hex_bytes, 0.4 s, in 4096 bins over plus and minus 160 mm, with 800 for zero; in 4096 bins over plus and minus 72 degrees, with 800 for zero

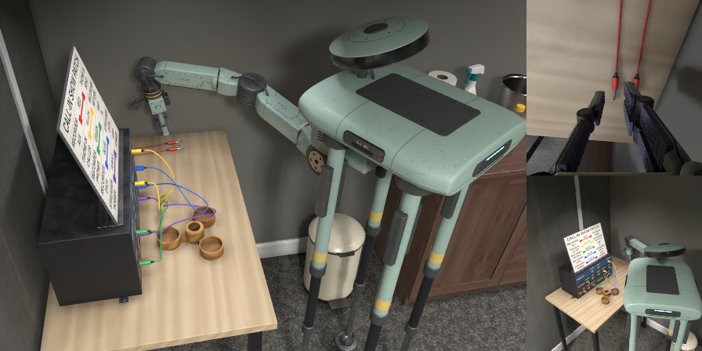R -334 1046 1575, 15 99 5, -32 0 95, 26. Base. Camera 1154, 2 62 78, 100 -3 0

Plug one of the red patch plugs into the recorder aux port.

7FD82C83C8147FD83AC8D800800800
